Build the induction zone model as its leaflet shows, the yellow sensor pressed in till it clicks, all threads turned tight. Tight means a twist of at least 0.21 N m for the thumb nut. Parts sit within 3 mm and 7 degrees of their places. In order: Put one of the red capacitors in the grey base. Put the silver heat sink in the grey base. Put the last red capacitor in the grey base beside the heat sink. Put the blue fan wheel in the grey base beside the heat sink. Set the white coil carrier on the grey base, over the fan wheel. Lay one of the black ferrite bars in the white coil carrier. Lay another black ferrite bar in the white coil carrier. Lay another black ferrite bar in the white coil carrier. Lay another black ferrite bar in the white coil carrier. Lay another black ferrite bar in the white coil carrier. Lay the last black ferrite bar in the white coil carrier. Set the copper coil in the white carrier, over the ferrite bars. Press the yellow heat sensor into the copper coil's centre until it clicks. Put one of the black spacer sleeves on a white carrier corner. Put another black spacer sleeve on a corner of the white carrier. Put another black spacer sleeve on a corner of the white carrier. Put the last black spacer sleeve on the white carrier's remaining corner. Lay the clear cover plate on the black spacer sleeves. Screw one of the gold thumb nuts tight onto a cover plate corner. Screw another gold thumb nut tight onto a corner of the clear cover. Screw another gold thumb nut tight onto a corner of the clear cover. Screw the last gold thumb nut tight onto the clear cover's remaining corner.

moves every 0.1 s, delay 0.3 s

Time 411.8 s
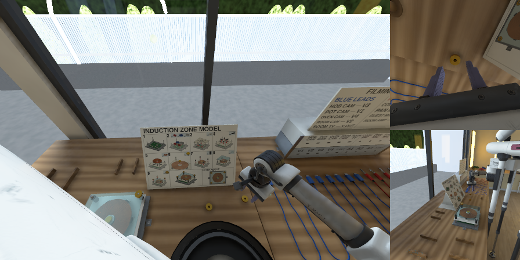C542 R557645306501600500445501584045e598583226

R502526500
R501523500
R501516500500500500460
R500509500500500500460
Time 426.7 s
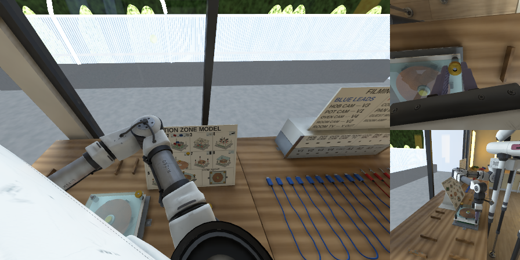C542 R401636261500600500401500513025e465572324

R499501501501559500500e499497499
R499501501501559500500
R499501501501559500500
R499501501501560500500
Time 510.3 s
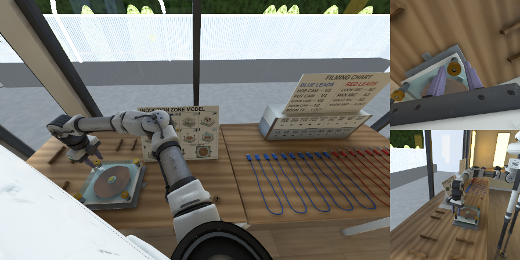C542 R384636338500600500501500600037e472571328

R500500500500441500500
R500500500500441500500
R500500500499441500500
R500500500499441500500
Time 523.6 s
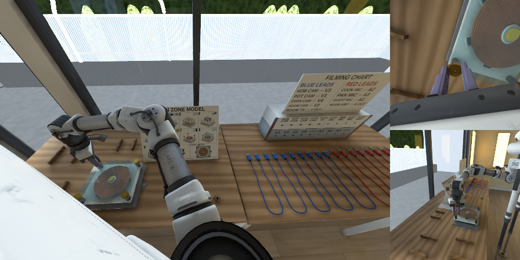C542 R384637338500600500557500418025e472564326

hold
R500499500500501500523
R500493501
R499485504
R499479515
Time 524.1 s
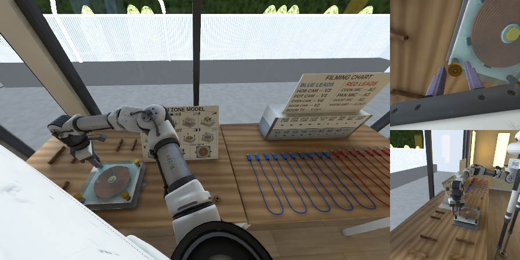C542 R384637338500600500556500417045e472564326

R499475526
R498474532
R498475532
R499480525500500501500
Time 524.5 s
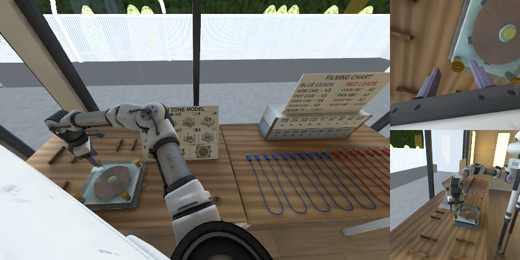C542 R383628344500600500556500417060e471562325

R499486517
R500493509
hold
hold
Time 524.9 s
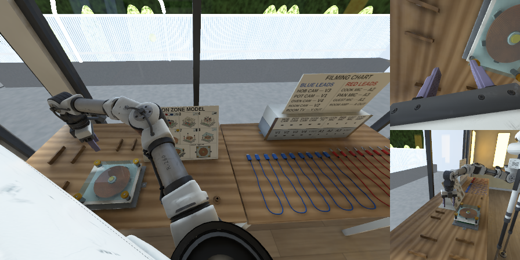C542 R383620354499600499556500417060e467561323

hold
hold
hold
hold
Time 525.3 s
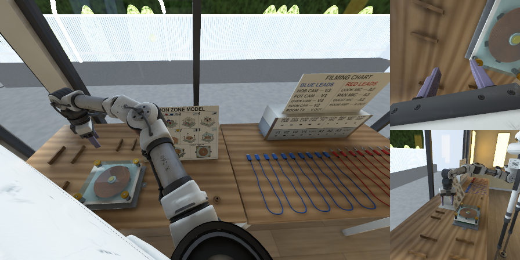C542 R383619356499600500556500417060e467561323

hold
hold
hold
hold
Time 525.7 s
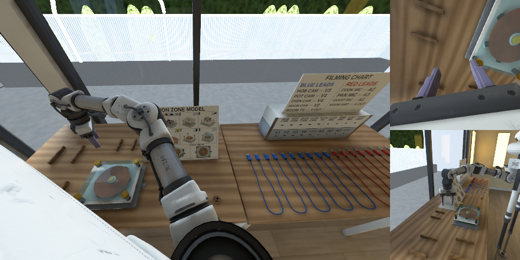C542 R383619356499600500556500417060e467561323

hold
hold
hold
hold
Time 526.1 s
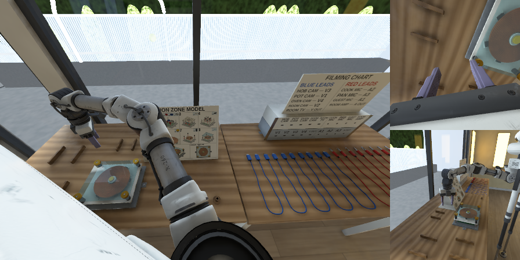C542 R383619356499600500556500417060e467561323

done
